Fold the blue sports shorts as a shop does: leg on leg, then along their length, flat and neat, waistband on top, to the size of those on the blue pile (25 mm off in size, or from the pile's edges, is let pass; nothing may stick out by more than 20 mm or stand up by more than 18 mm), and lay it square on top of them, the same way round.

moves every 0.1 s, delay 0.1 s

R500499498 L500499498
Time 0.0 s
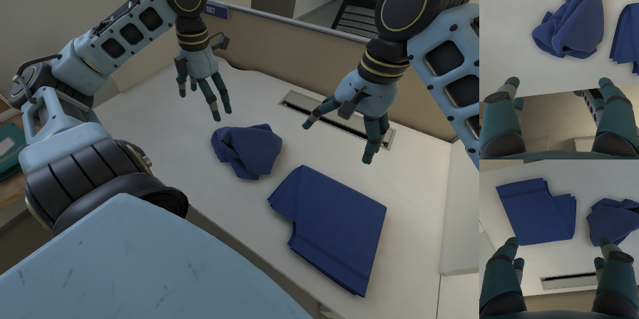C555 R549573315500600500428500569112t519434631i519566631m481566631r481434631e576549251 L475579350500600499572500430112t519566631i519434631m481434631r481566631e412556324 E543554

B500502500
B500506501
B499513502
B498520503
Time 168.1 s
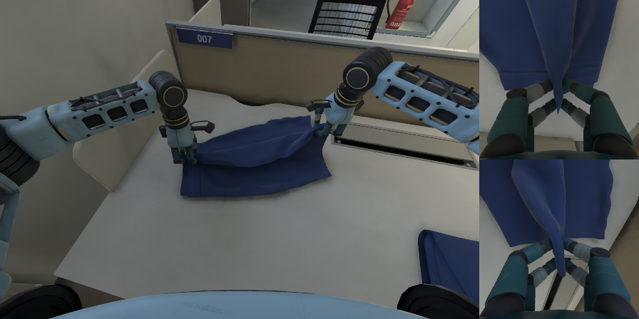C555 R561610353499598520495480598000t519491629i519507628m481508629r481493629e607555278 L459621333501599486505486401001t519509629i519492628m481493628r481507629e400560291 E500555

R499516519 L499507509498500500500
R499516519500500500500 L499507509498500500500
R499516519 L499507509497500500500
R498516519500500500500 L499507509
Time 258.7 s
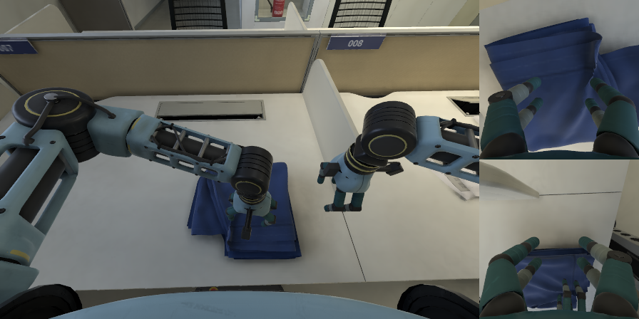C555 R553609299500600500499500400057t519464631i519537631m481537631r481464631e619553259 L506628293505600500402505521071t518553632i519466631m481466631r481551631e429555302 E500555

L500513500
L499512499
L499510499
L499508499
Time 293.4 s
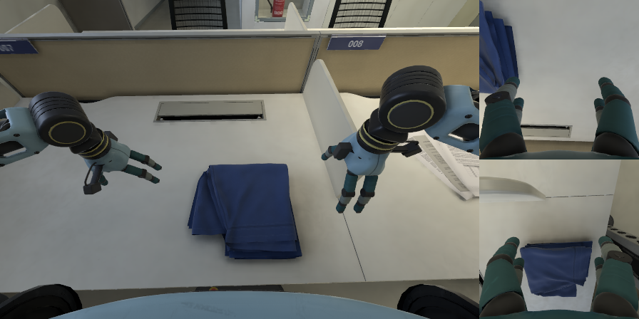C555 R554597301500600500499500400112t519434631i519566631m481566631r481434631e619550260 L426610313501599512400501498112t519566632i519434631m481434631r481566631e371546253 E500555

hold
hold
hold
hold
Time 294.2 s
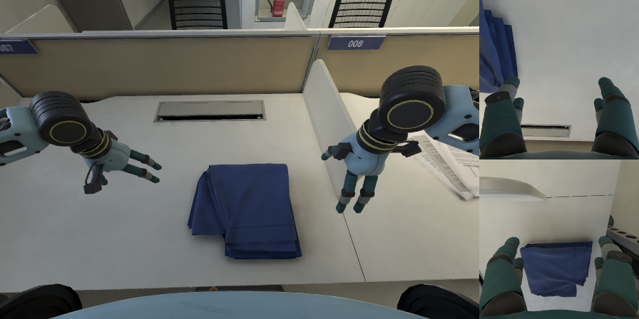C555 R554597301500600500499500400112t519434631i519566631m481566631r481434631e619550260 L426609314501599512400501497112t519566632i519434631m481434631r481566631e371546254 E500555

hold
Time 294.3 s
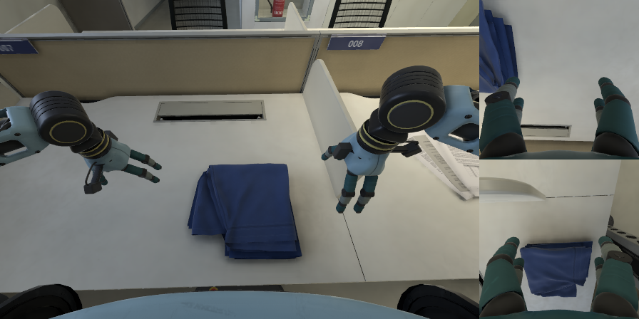C555 R554597301500600500499500400112t519434631i519566631m481566631r481434631e619550260 L426609314501599512400501497112t519566632i519434631m481434631r481566631e371546254 E500555

hold
hold
hold
hold
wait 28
done
